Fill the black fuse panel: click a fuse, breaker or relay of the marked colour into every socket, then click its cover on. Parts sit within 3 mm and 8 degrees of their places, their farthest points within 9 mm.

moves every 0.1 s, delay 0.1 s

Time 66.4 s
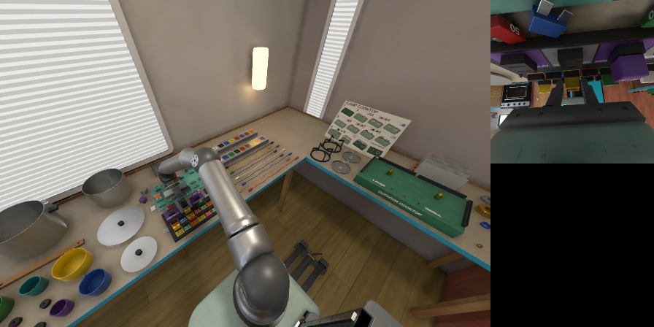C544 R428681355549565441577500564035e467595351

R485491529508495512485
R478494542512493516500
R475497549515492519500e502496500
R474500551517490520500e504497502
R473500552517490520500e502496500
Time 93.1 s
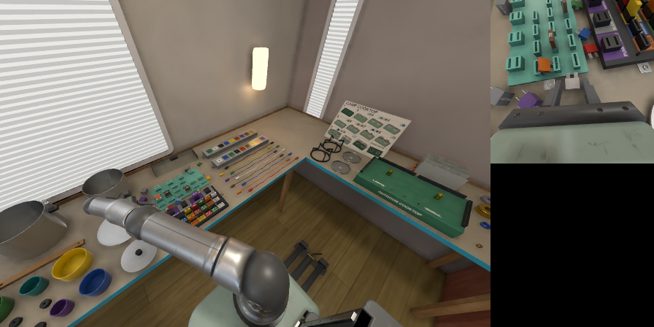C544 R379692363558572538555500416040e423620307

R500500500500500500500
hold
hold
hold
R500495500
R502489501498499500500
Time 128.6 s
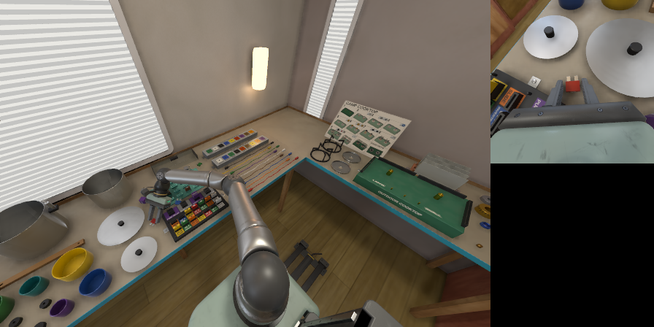C544 R387691345475571434406500535036e488640359

hold
R500500500500500500464
hold
hold
hold
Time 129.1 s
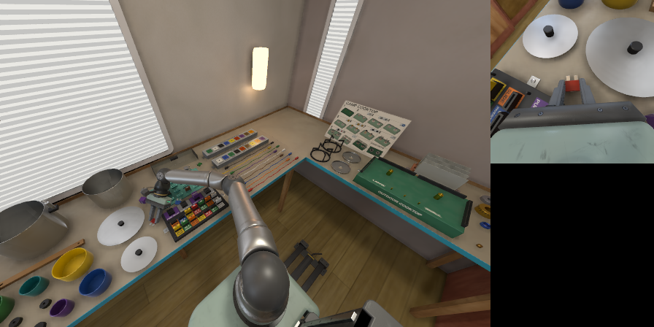C544 R387692345475571434406500535028e488641359

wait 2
R500495500
R501489500500501498500
R508481502498507490500
R517474504497513480500
R525471506497518471500
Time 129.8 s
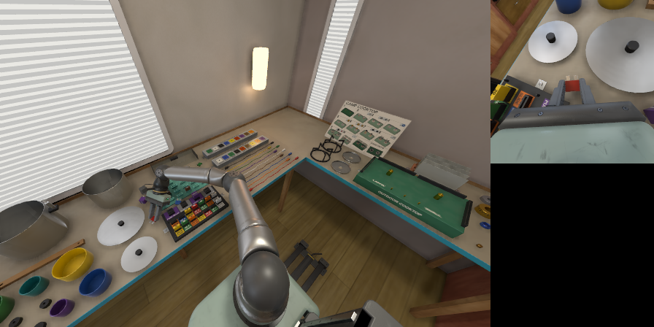C544 R390684346480573435412516545028e490633361

R530472506497521465500
R535478507498523463500
R538485509500524462500
R540491509502524462500e508473501
R541495508504524463500e509475500
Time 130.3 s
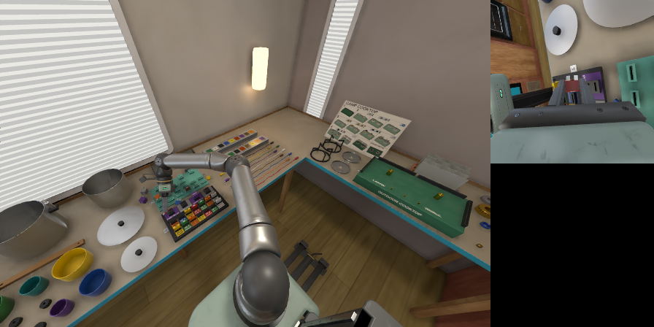C544 R410673350504578437468561573028e494613364

R542498509506525464500e509475500
R543499510508525464500e508475499
R543500510510524464500
R543501509511524464500
R543502510513524465500
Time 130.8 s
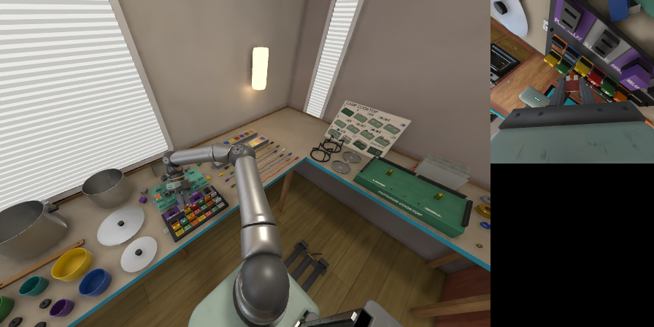C544 R434673355529576442546542578028e498599363

R541505509514522468500e502481496
R534509507513517473500e500491498
R525513505510513480500
R512512503506507489500
R503509501
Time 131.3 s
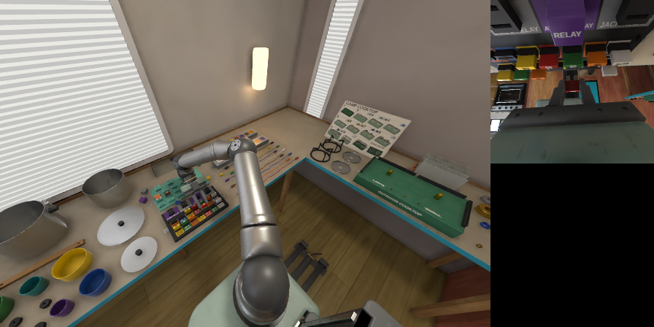C544 R450678358545571445577500564028e498594361

R500506500
hold
R499500500
hold
hold
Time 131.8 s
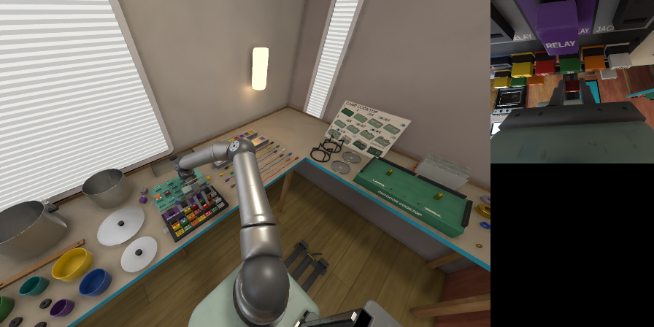C544 R450679358545571446577500564028e497594361

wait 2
R500502500501500501500
R501504500502500502500
R501504500
R500504500
R500505500
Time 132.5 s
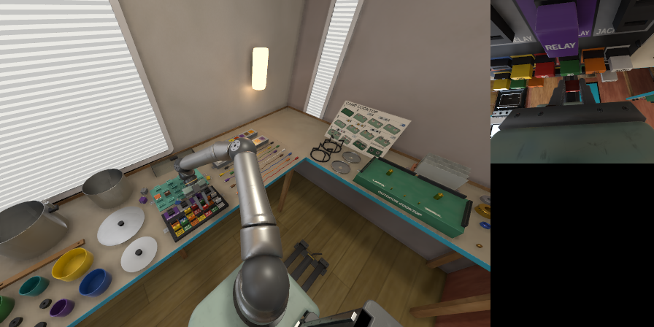C544 R450681358544572447577500564028e498594361

R500505500
R500504500
hold
hold
hold
R500504500
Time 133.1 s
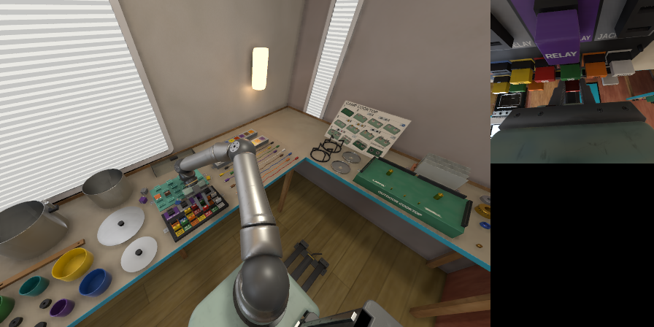C544 R450683358544572447577500564028e498595362

R500507500
R500507500
R500508500
R500508500501500501500
R501508500
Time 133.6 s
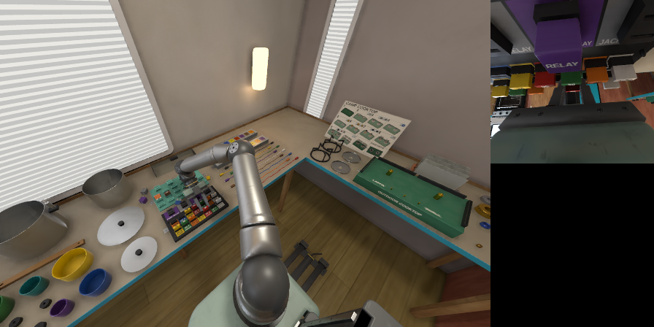C544 R450685358545572446577500564028e497597362

hold
hold
R501504500
R501501500502500501510
R501501500501500501507
hold
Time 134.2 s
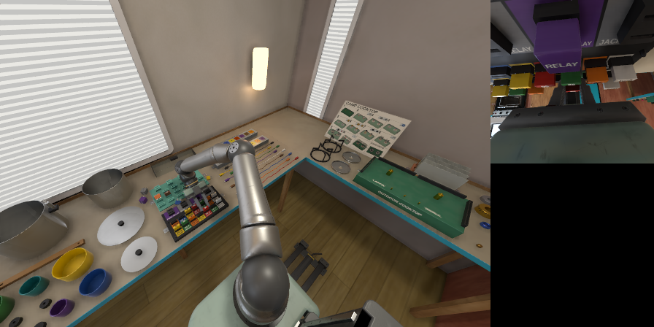C544 R450684358544572446577500564038e497596362

hold
R499499500
hold
hold
hold
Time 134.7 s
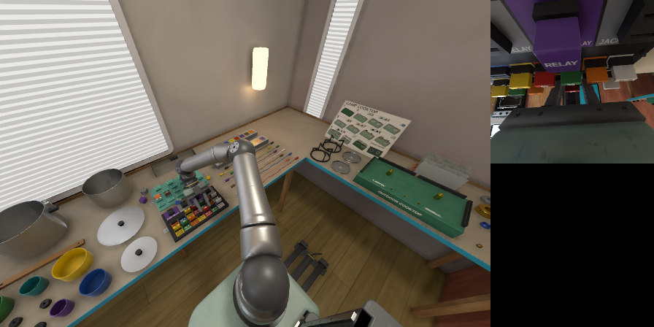C544 R450685358544572447577500564035e497596362

hold
hold
R500492500e504498500
R499484503501500501500
R496481516504499507500
R491483531508498514505
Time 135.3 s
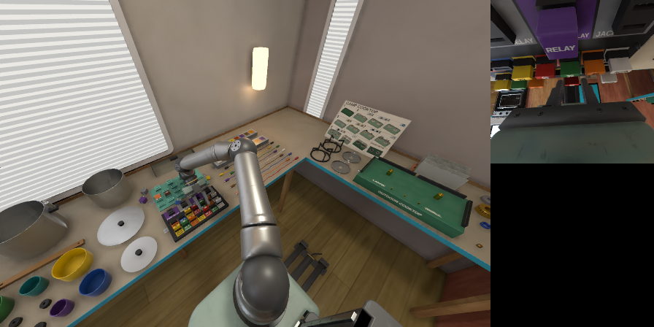C544 R449679361541576449576502564035e500592361

R486487546512498520500e520487498
R482492555515497524500e522494500
R481496559517495526500e524497500
R481498560518495526500e524501501
R481499560518495525500e524507502
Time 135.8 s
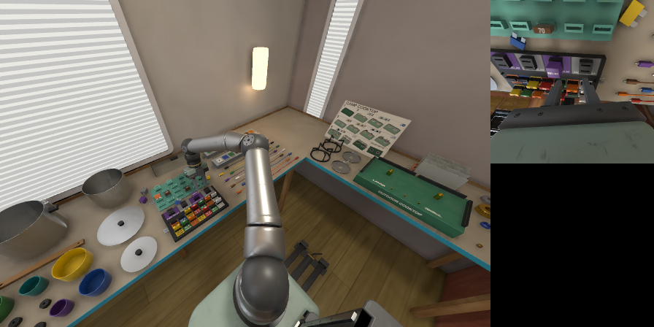C544 R440674391504597476568515572040e511589361

R481501561519495525500e522512503
R481502561520495525500e522517503
R481502561521495525500e521523504
R481506560521495524500e518532505
R481510558521496524500
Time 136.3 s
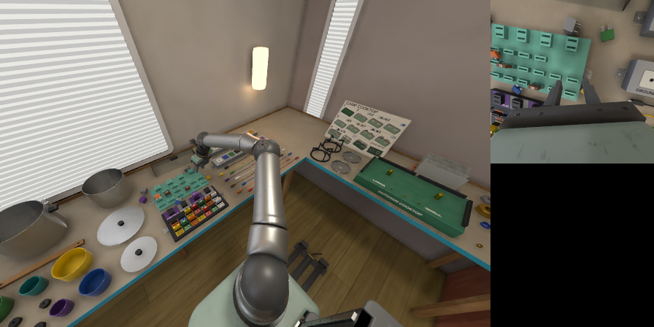C544 R430675424461591510553513584040e522600363

R482515556521496523500
R483517551521497520500
R487516539517498516500
R491512526512499511500
R496507514506500506500
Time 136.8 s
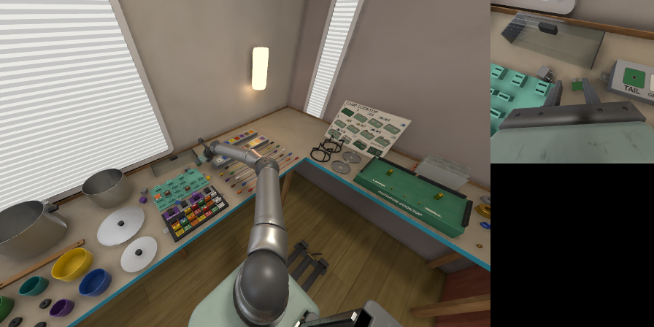C544 R422682448433566533545501589040e522624364

hold
hold
hold
hold
hold
R500511499
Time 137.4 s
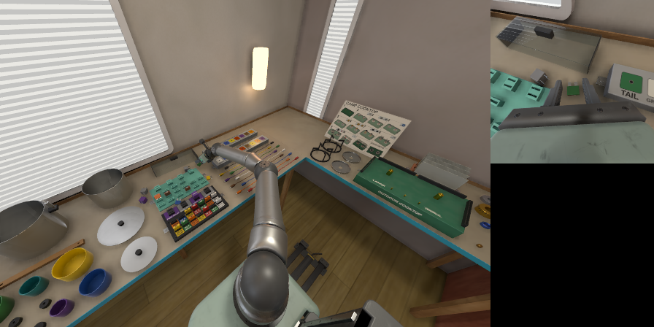C544 R422683449432565535545500589040e522625364

R500521499500501500500e498515499
R499521500
R500515500
R500508500
hold
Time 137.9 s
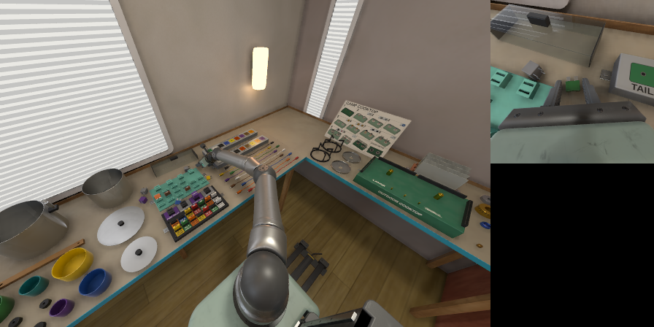C544 R422692449432564535546500589040e521631364

hold
R501500500500500500461
hold
R500500500
hold
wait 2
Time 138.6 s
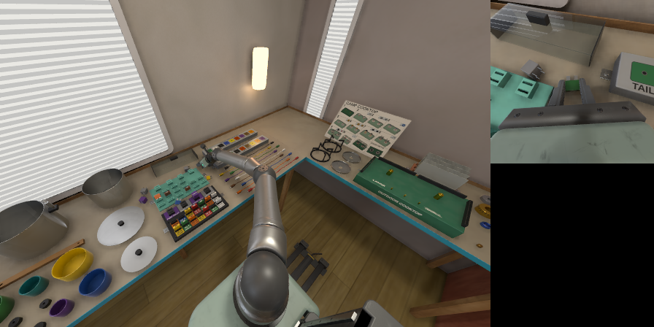C544 R422692449432564535546500589028e521631364

R500495500
R500489499499500499500
R503482492494501494500
R506477483487503487500
R509476476482505481500
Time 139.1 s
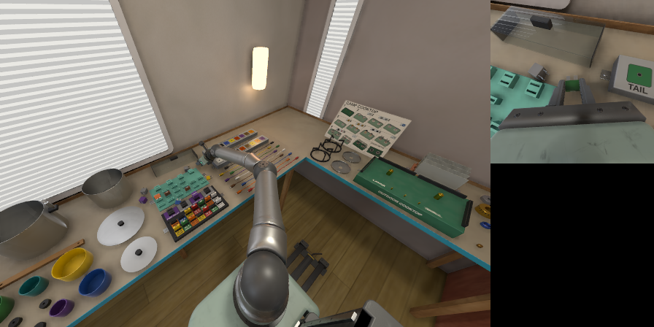C544 R423684446439574530548504587028e520620365

R511481470479506478500e476457500
R513487465478507477500e474468498
R515492462479508475500e469477498
R515496461480508474500e465482496
R514499460481508474500e462490496
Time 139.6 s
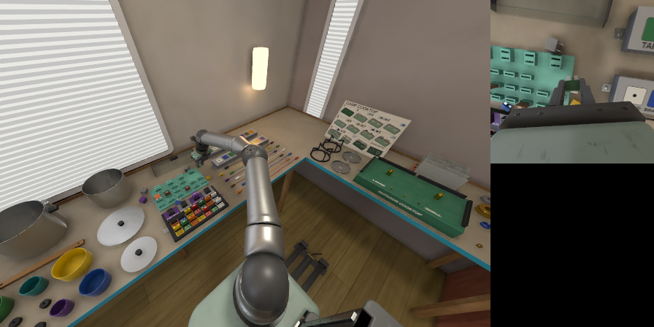C544 R431678427481598501564512576028e506602364

R514500460482508474500
R514502461483508474500
R512505467486507478500
R509508476490505483500
R505510487494502490500
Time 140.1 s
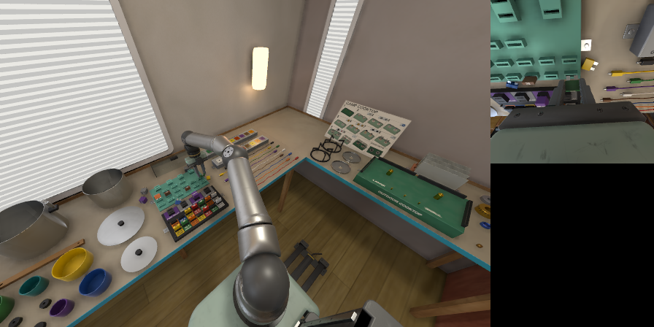C544 R438679408520594474577501564028e489604362

R501510495
hold
hold
hold
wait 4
R501502500495500496500
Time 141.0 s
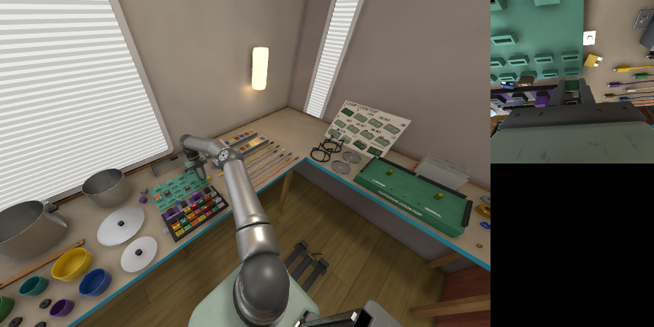C544 R438682407523593472577500564028e487606361

R502504499490501491500
R501505498491500492500
R501503498
R501503500
R499505501
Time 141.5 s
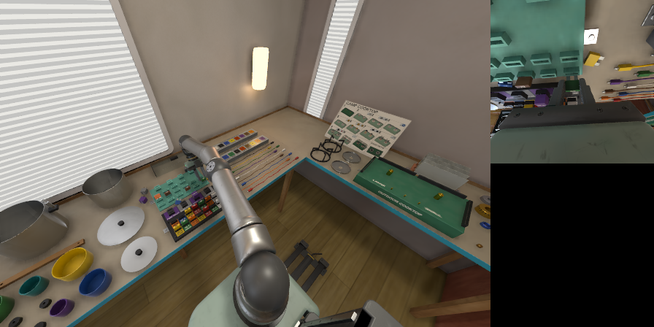C544 R439683407531587462577500564028e474617358

R499505500
R499506500
hold
hold
R499502501
R498499501
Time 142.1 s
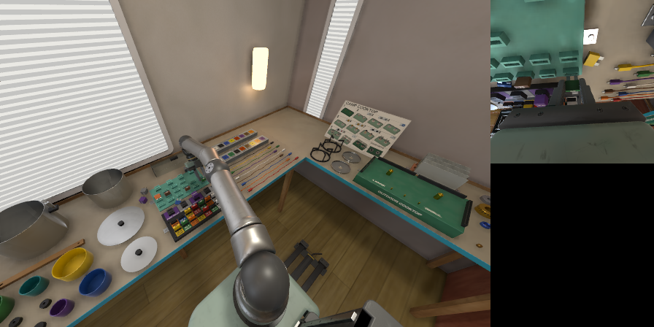C544 R438684407532587462577500564028e473618357

R498496501
R500494500
R501496500
hold
hold
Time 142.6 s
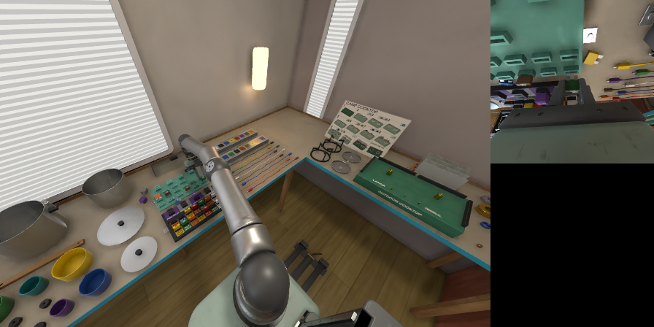C544 R438682407531587462577500564028e474616358

hold
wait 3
R500502500502500501500
R500503499503500503500
R500503499
R500503500
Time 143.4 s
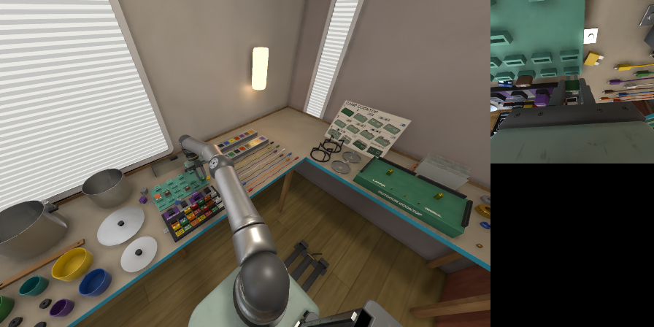C544 R438683407529589465577500564028e478612359

R499505501
R500505501
R500505501
hold
hold
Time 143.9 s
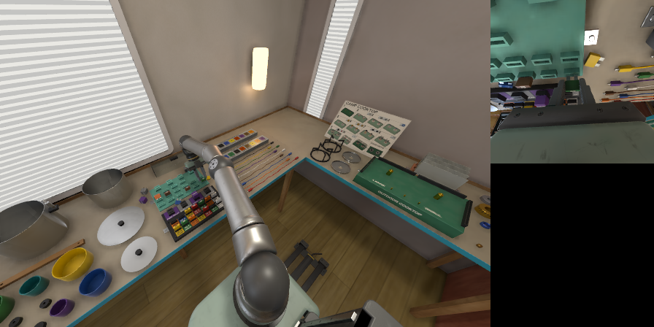C544 R438684407529589464577501564028e477614359

R500502501
R500499501
R500496501
R500494501
R500496500
hold
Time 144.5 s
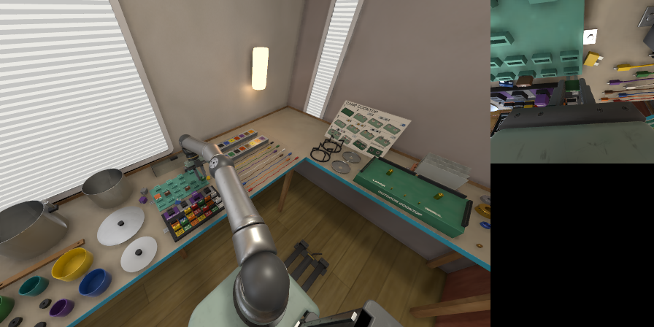C544 R438682407529589465577500564028e478612359

hold
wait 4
R501501499
R502503497501501501500
R502504498e511498504
R501503500e503503502
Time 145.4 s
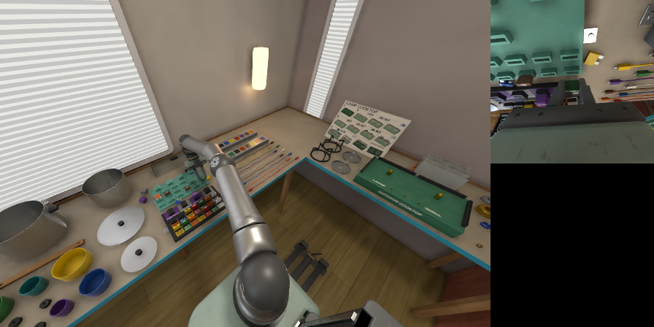C544 R439683406528589465577500563028e481611360

R499505500e499506501
R499505501
hold
hold
R499502501
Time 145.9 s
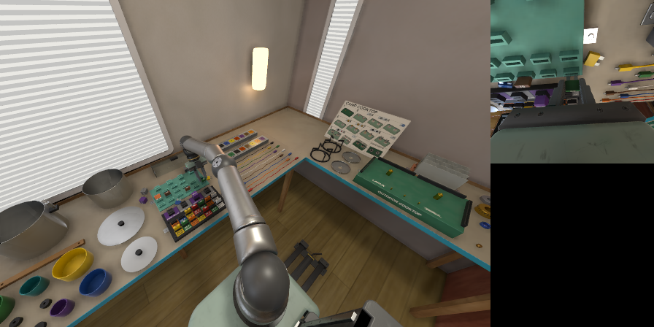C544 R439684406528589465578501563028e480613360

R499499501
R499496501
R500493500
hold
hold
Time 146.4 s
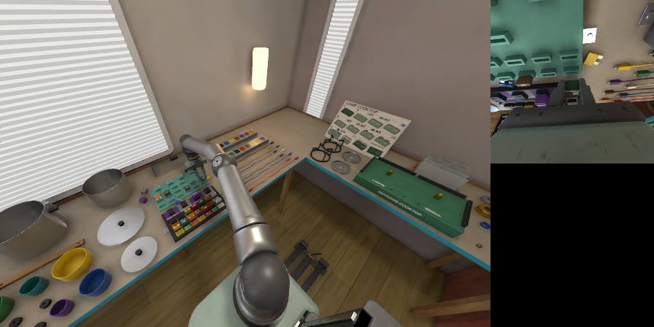C544 R438682407528590465578500563028e480612360

hold
hold
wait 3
R499502500499500499500
R499504501
R498504501
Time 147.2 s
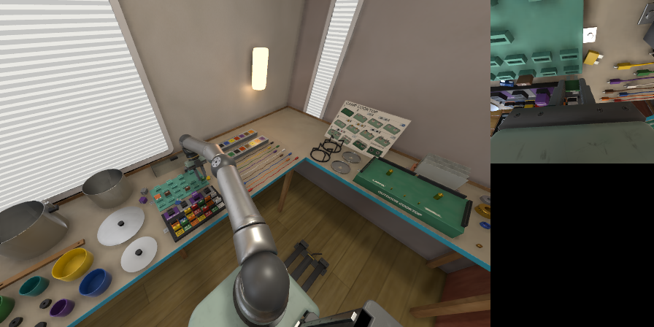C544 R438683407529589464578500563028e479614359

R500503501
R500505501
R499506501
hold
hold
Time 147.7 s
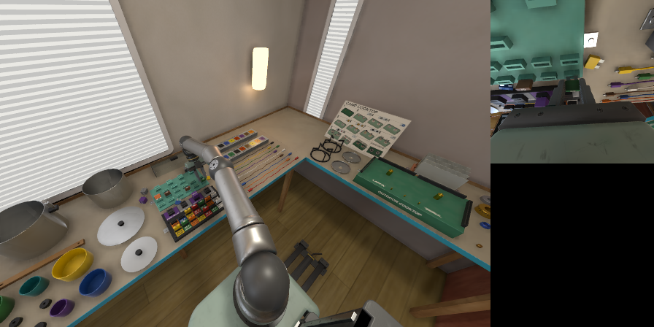C544 R438685407529589465577500563028e477616359

hold
R500502500
R500503500500500499511
hold
hold
hold
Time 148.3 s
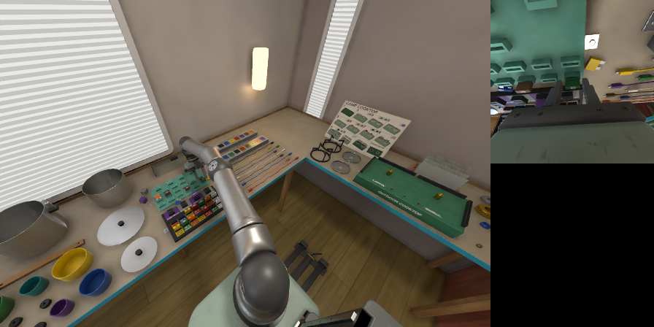C544 R438686407529589465577500563039e476616359

hold
hold
R500492500
R500486500501501500500
R500487500505510499500
R500492500511520497500
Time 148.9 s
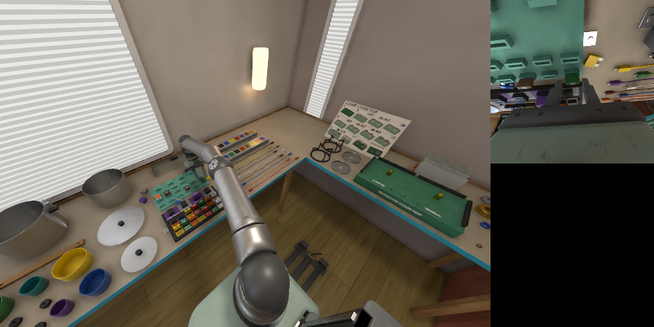C544 R438682407529589465579498561039e479612360

R501496500515529496500
R500499500518536497500
R500501500518539498500e530473503
R500501500517540500500
R500501501515540501500
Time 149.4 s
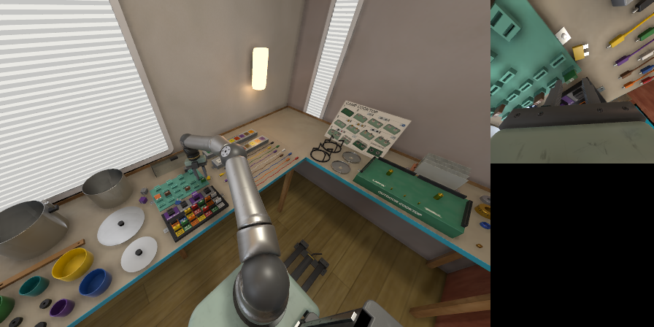C544 R438681407517597480599483500039e494596361

R500500500514540502500e520477497
R500500500513539504500
R500500500511536505481
R500500500507529504500
R500501500504520503500
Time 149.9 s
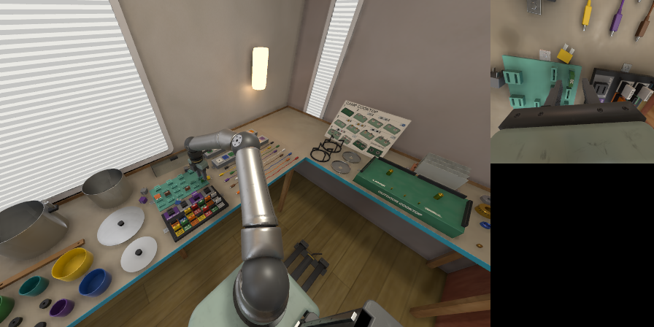C544 R438681407503600497573496432022e502584359

R500501500502510502500
hold
hold
hold
hold
R500506500500501500500
